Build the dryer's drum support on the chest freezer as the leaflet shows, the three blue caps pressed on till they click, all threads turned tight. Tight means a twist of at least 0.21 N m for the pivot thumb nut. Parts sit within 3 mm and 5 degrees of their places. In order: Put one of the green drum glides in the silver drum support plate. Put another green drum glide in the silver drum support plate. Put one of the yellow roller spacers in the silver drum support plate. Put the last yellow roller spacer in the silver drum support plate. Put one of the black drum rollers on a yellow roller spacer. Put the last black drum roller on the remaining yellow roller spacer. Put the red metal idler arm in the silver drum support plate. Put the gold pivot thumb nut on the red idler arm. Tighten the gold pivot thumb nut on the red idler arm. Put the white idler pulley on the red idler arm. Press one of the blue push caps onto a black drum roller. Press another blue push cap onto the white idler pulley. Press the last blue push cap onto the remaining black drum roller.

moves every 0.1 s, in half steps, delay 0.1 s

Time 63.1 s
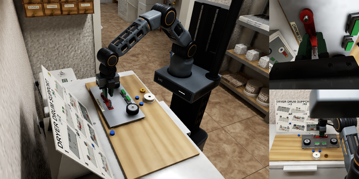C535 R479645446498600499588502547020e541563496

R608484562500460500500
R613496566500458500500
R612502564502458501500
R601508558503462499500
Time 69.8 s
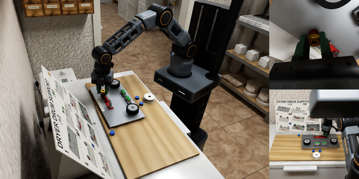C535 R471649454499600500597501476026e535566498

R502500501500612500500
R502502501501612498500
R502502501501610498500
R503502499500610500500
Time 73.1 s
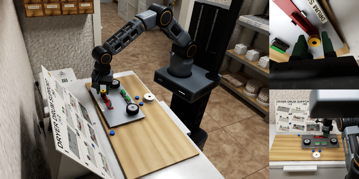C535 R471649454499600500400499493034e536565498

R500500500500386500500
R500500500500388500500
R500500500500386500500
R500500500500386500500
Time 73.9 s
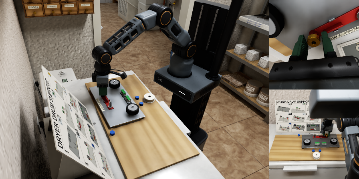C535 R471649454499600499520500402034e536566498

R500500500502388501500
R500500500500388500500
R500500500500386500500
R500500500500386500500
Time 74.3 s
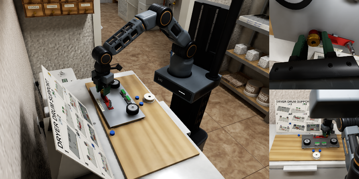C535 R471649454499600500586501450034e536566498

R500500500500386500500
R500500500500388500500
R500500500500386500500
R500500500500386500500
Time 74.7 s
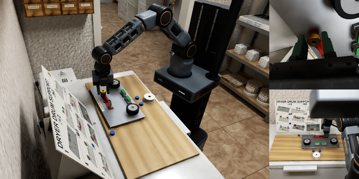C535 R471649454499600500595501531034e536566498

R500500500500386500500
R500500500500386500500
R500500500500386500500
R500500500500386500500
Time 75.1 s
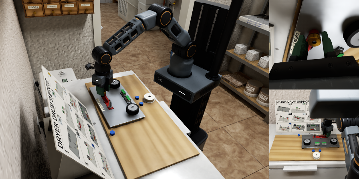C535 R471649454499600500539500592034e535566498

R500500500500386500500
R500500500500412500482
R500500500500458500500
hold
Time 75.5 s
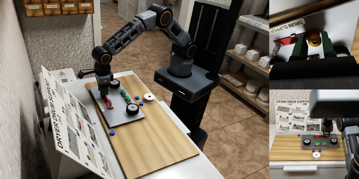C535 R471649454499600500463500593034e535566498

hold
R500500500500500500500
hold
hold
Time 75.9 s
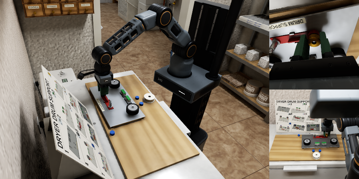C535 R471649454499600500459499591027e535566498

hold
R501500498498544499500
R501500498498588499500
R501500498500606500500
R501500498500608500500
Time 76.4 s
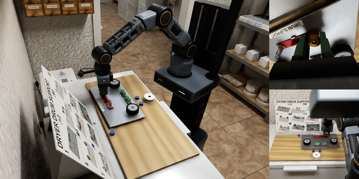C535 R471649454500600500488500599027e535566498

R501500498500608500500
R501500498500606500500
R501500498500606500500
R501500498500608500500
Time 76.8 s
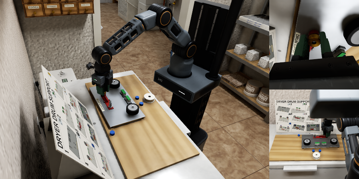C535 R471649454500600500562500578027e535566498

R501500498500608500500
R501500498500608500500
R501500498500608500500
R501500498500608500500
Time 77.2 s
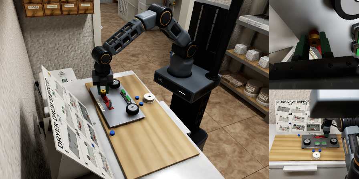C535 R471649454500600500599500511027e535566498

R501500498500608500500
R501500498500608500500
R501500498500608500500
R501500498500606500500
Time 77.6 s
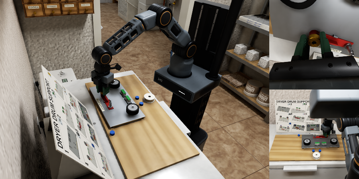C535 R471649454499600500577500437027e535566498

R501500498500606500500
R501500498500608500500
R501500498500608500500
R501500498500608500500
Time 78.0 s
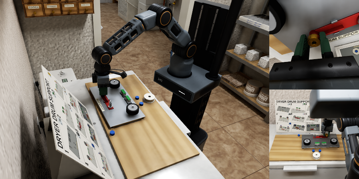C535 R471649454499600500510500400027e535566498

R501500498500608500500
R501500498500606500500
R501500498500606500500
R501500498500608500500
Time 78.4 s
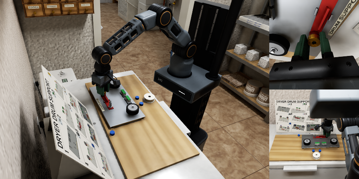C535 R471649454499600500436499423027e535566498

R501500498500608500500
R501500498500608500500
R501500498500606500500
R501500498500608500500
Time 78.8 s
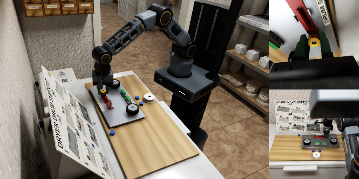C535 R471649454499600500400499491027e535566498

R501500498500608500500
R501500498500600500500
R501500498500562500500
R501500498498524499500
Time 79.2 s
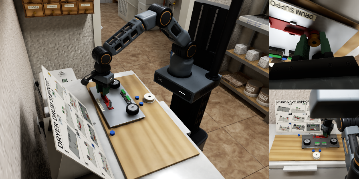C535 R471649454499600500423499563027e535566498

hold
hold
R501500498500500500510
R501500498500500500508
hold
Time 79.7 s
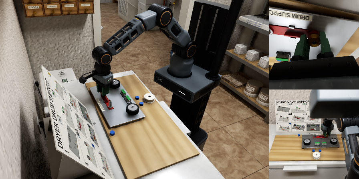C535 R471649454499600500430499571027e535566498

hold
hold
hold
R500498500500492500500
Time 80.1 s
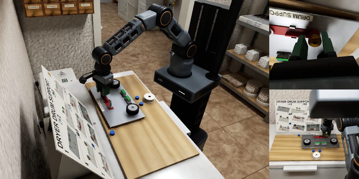C535 R471649454499600500430499571035e535566498

R500498500500454500500
R500498500500412500500
R499498502500390500500
R499498502500386500500
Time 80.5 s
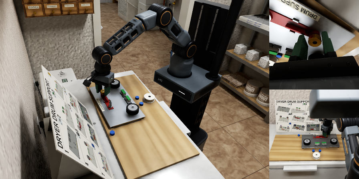C535 R471649454499600500406499534035e536566498

R500500500500386500500
R500500500500386500500
R500500500500386500500
R500500500500386500500
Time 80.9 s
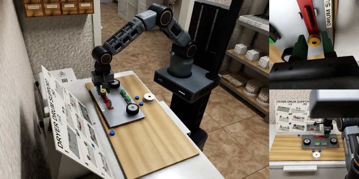C535 R471649454499600500412499452035e536565498

R500500500500386500500
R500500500500386500500
R500500500500386500500
R500500500500386500500
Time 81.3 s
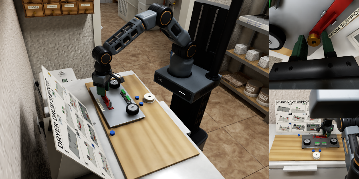C535 R471649454499600500478499402035e536565498

R500500500500386500500
R500500500500386500500
R500500500502388501500
R500500500502386501500
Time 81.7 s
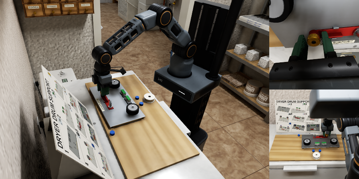C535 R471649454500600500558500419035e535566498

R500500500500386500500
R500500500500386500500
R500500500500386500500
R500500500500386500500
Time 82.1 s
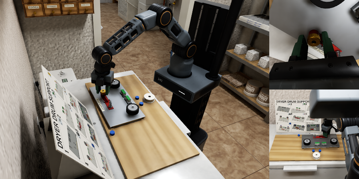C535 R471649454499600500600501490035e536566498

R500500500500386500500
R500500500500386500500
R500500500500386500500
R500500500500386500500
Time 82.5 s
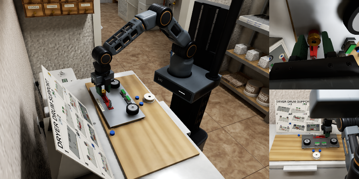C535 R471649454499600500573500568035e535566498

R500500500500388500500
R500500500500386500500
R500500500500386500500
R500500500500394500482
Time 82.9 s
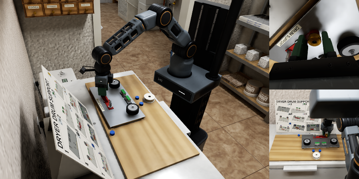C535 R471649454499600500497500600035e535566498

R500500500500434500500
R500498500500476500500
hold
hold
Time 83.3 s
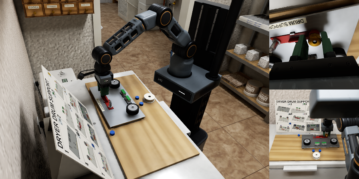C535 R471649454499600500459499591029e536566498

R501500498
hold
hold
R501500498498544499500
R501500498498588499500
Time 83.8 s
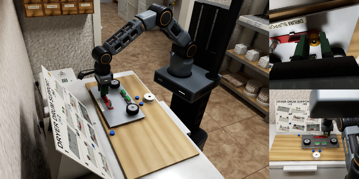C535 R471649454499600500462499592027e535566498

R501500498500606500500
R501500498500606500500
R501500498500606500500
R501500498500606500500
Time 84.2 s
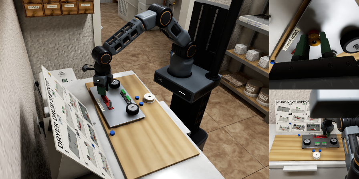C535 R471649454500600500537500593027e535566498

R501500498500606500500
R501500498500608500500
R501500498500608500500
R501500498500606500500
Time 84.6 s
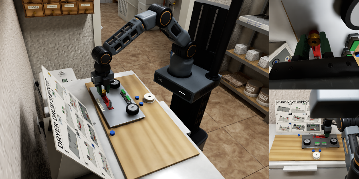C535 R471649454500600500592500539027e535566498

R501500498500606500500
R501500498500606500500
R501500498500608500500
R501500498500608500500
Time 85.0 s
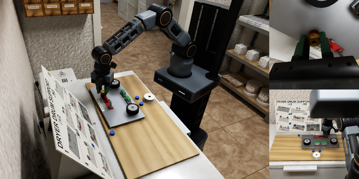C535 R471649454500600500593500462027e535566498

R501500498500606500500
R501500498500606500500
R501500498500606500500
R501500498500608500500
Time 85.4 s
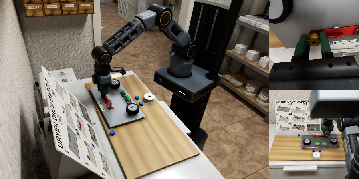C535 R471649454500600500538500408027e535566498

R501500498500606500500
R501500498500606500500
R501500498500606500500
R501500498500606500500
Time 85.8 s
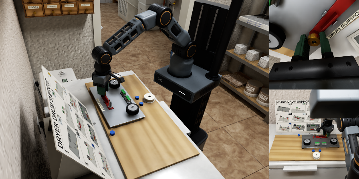C535 R471649454499600500461499408027e535566498

R501500498500608500500
R501500498500606500500
R501500498500606500500
R501500498500606500500
